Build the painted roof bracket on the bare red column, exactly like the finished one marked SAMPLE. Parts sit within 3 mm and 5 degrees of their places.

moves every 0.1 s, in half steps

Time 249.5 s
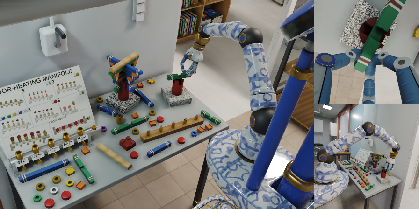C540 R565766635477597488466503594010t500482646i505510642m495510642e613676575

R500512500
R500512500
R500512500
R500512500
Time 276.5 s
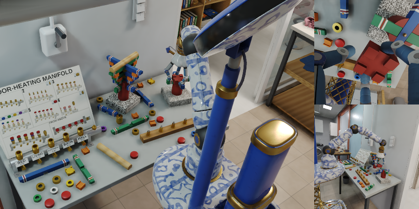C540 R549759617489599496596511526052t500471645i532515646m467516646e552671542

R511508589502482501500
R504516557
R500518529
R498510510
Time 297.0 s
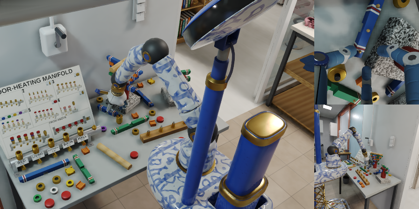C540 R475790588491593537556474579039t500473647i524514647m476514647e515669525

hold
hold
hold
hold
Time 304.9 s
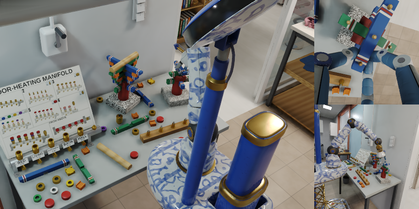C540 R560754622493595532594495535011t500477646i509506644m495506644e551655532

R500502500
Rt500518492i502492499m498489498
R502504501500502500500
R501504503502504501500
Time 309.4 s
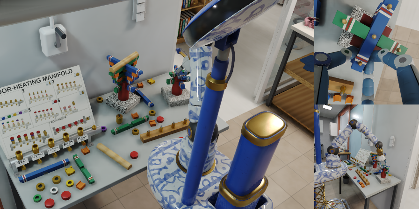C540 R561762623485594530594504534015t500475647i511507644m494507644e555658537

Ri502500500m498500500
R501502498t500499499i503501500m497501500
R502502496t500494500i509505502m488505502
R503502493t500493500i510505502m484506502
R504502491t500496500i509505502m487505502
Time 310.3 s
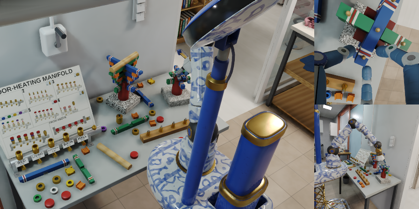C540 R562762620485594530594504534038t500471646i523513646m477513646e556656535

Rm499500500
hold
hold
R498484499
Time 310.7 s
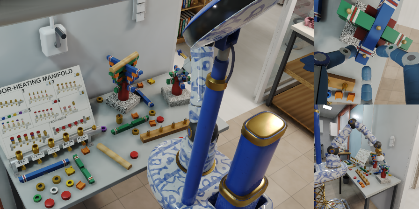C540 R562762619485594529594504534037t500473647i523513647m477513646e556656535

R496466500
R485446499
R471438501498504499500t500498499i502501500m498501500
R443448504494514504500t500496499i504502500m496502500
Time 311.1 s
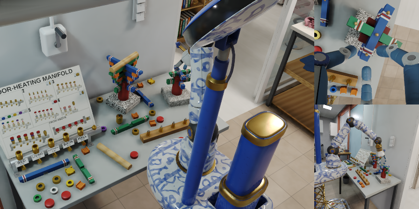C540 R559751619486594530594504533038t500473647i523513647m476513646e554653530

R417470512489526508500m497502500
R399498525484540515500t500497500
R398522538484550519500
R407540551484554524500
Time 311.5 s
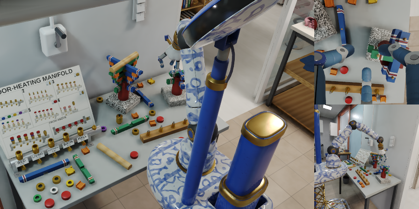C540 R539749624484596525599515506045t500469646i527515647m473515646e545658534

R420552562487558527500
R439560573491560529500
R454566578494562531500
R470574581499562530500
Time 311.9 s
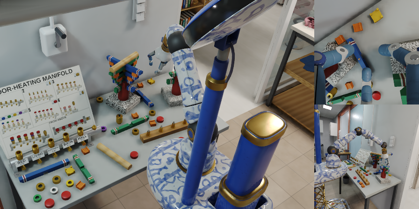C540 R524763641475593527584535458046t500469646i527515647m473515646e538671547

R480578584501560529500
R488584581505556527500
R495588575509550524500
R500582560508540520500
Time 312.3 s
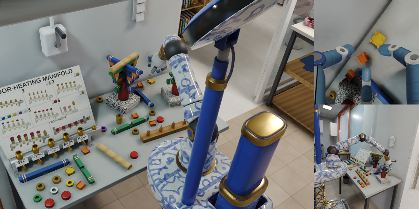C540 R521780657471587539555549432046t500469646i527515647m473515646e537687559

R504572542507528514500
R505554522507516508500
R506536510
R505516503
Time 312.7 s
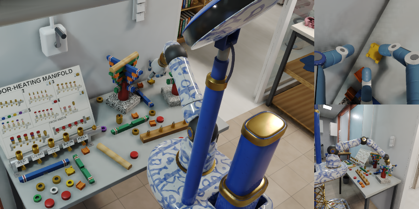C540 R522790662471585545546553429046t500469646i527515647m473515646e538695563

R504506502
R502502501
hold
R500504500
R496514503
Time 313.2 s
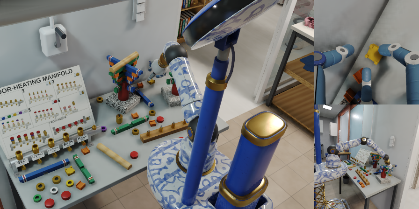C540 R522791662471584545546554429046t500469646i527515647m473515646e538696563

R493524506499498502500
R493530506
R496532503
R497526501
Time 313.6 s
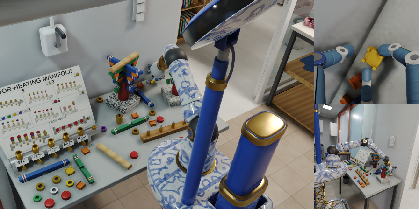C540 R521796663470585544546553429046t500469646i527515647m473515646e539700565

R500520500t500502500i497499500m502499500
R500512500t500508500i493496500m507496500
R500506500t500504500i498499500m502499500
Rt500503499i495497498m505497498
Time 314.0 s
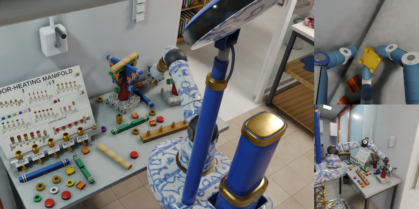C540 R520799663470584545546554429037t500474646i523513647m476513647e539702566

Rt500501499i496498498m504498498
Rt500503499i495497498m505497498
Ri495498499m505498499
hold
hold
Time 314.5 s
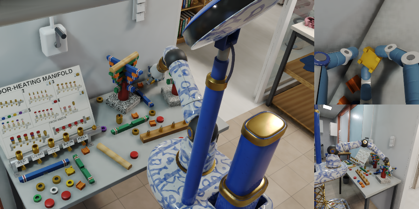C540 R520799663470584545546554429033t500476645i522511646m477511646e539702566

R500496500
R500490500
R500480500
R500474500
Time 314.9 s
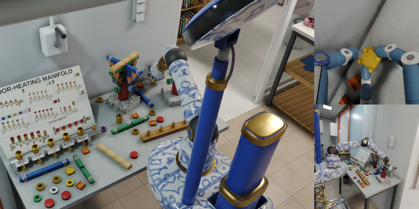C540 R520797663470584545546554429033t500477645i522511646m477511646e539701565

R500472500
R500476500
R500484500
hold
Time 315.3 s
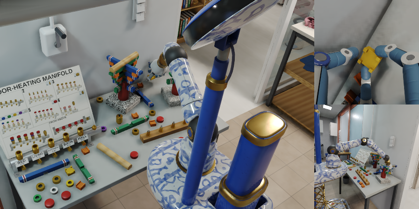C540 R520792663470584545546554429033t500477645i522511646m477511646e538698564

hold
hold
hold
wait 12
R501482498
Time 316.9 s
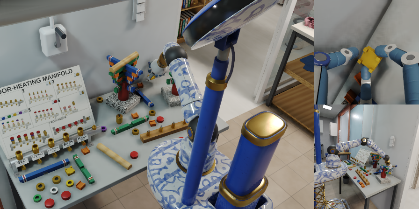C540 R520791663470584545546554429033t500477645i522511646m477511646e538698564

R504460497500498500500
R508430493500490500500
R515408487500478500500
R528394478500458500500
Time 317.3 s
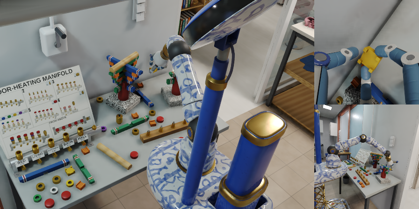C540 R523775661466584541554554435033t500477645i522511646m478511646e541689561

R539394470500442500500
R548404463502432501500
R554416457502430501500
R561428451499428502500
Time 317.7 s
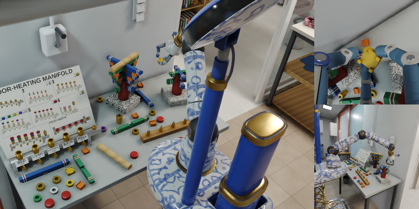C540 R532756652451584522578554468033t500477645i522511646m478511646e553681560

R567438448499428502500
R575452440499428502500
R578466433499430502500
R576488434499442502500
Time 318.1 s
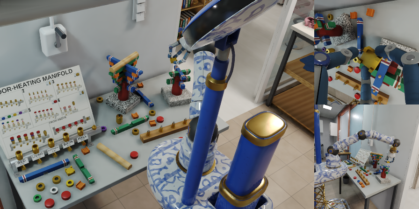C540 R548747638446584496584554509033t500477645i522511646m478511646e565682561

R568508441499456502500
R543520461497474501500
R520526481497488501500
R505520494
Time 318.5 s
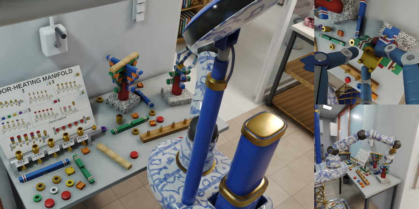C540 R555751631447584487581555522033t500477645i522511646m478511646e570682561

hold
hold
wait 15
R499506497498500499500
R497510496496500498500
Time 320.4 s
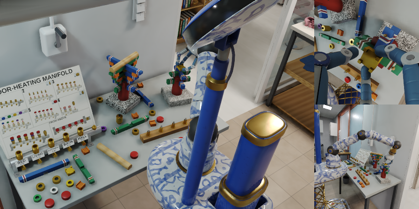C540 R555751630447584486581554521033t500477645i522511646m478511646e570683561

R496512498
R498512499
R498510499
R498510499
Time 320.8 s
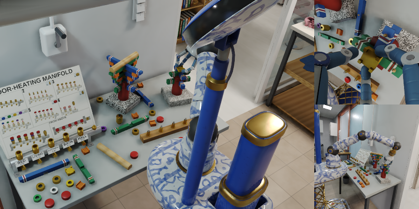C540 R555754630448584485581554521033t500477645i522511646m478511646e569684562

R500510500
R500510500
R500508500
Re492502503
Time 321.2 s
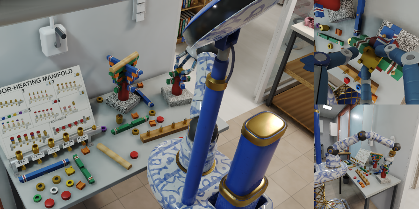C540 R555755630448584485581554521033t500477645i522511646m478511646e569684562

hold
hold
hold
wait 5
R498500499t500499500i496500499m504500499
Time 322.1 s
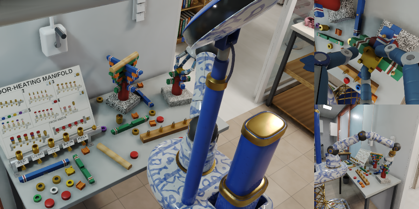C540 R555755630448584485581554521033t500477645i522511646m478511646e568684562

Rt500497501i499501500m501501500
R498500499t500495501i502503500m498503500
Rt500494501i504504500m497504500
Rm497504500
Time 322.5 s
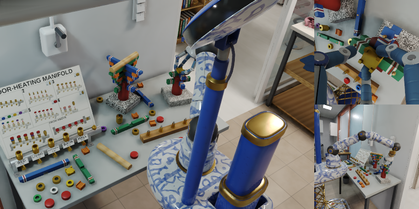C540 R554755630448584485581554521039t500472646i524513646m476513646e568684562

Ri503503501
Ri503503501m498501501
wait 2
Ri502503501
Ri502503501
Rm498501501
R500500500
R500484500i502503501m498502501
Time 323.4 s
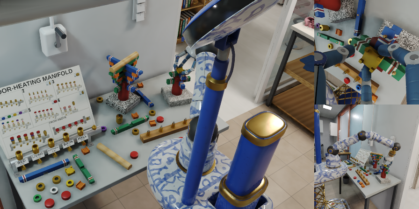C540 R554755630448584485581554521044t500470646i526515646m474515647e568684562

R499466497i502503501
R502450486i500500501m501500499
R505446467499500497500t500501500i498498499m502499499
R505462438501498494500t500503499i495496498m506496498
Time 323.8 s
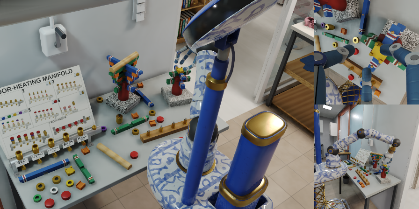C540 R555746627448584486582554520046t500470646i527517647m474515647e568678558

R503490410502496487500t500501500i498498499m501499500
R497520394502496481500t500502500i495497499m504498499
R488542390504496478500t500499501i501500501m499501501
R475558395504494473500
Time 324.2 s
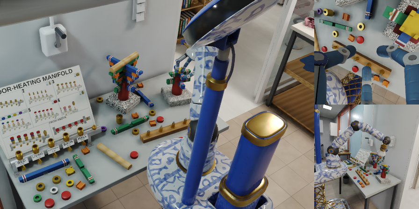C540 R555747609456589487586546523039t500472646i523514646m477514646e561660542

R462566402505494471500t500499500
R448574413505494471500
R439576422505494471500
R431580432506494469500
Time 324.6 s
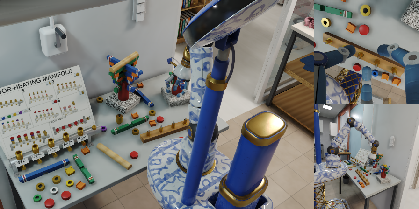C540 R545763588477597489593525528041t500471646i525514647m476514647e553653530

R425582440507496472500
R421582451506496474500
R422582459506496478500
R430576469506496483500
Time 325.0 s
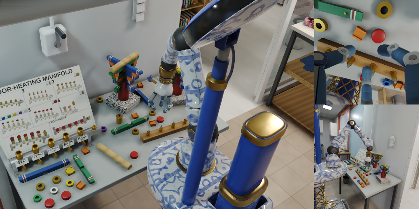C540 R529780578496600493595506532042t500471646i525514647m476514647e539656529

R447566477503498488500
R466548488
R483532494501500498500
R495516497
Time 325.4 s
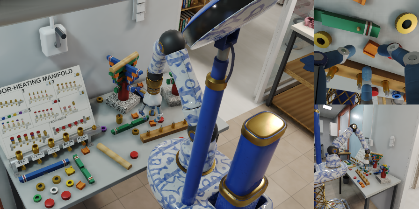C540 R521791575502600495594500533042t500471646i525514647m476514647e529662531

hold
hold
hold
R503514499
R504528500
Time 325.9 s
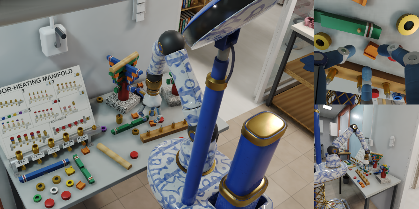C540 R521793575502600495594500533042t500471646i525514647m476514647e529663532

R504534500
R503532499501498503500
R501526498
R500518500t500502500i497498500m503498500
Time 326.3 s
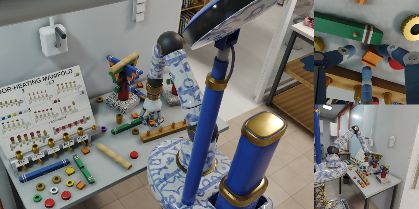C540 R521799575501600495594501534042t500471646i525514647m476514647e528666536

R500512500t500508501i492496500m505497500
R500508500t500511501i495497500
Rt500505500i495497500m505497500
Rt500502499i498499499m502499499
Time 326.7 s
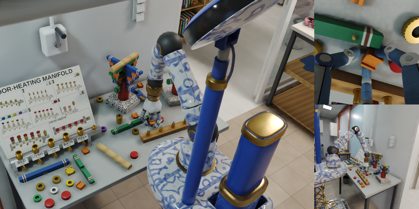C540 R521800575501600495594501534029t500480647i521512647m479512647e528667537

Rt500502498i495497498m505497498
hold
Rm505498498
hold
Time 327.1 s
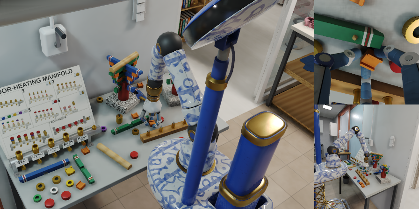C540 R521800575501600495594501534027t500481645i520511646m480510647e528667537

R500496500
R500490500
R500482500
R500476500
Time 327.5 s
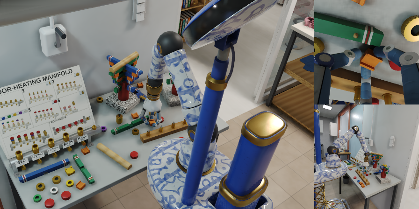C540 R521798575501600495594501534026t500482645i520510646m480510646e528666536

R500472500
R500474500
R500484500
hold
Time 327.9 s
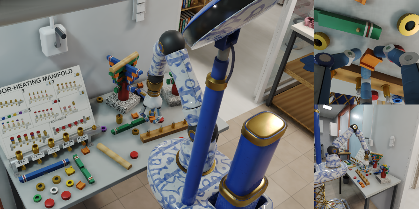C540 R521793575501600495594501534026t500482645i520510646m480510646e530663533

hold
hold
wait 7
R508484502
R519464507
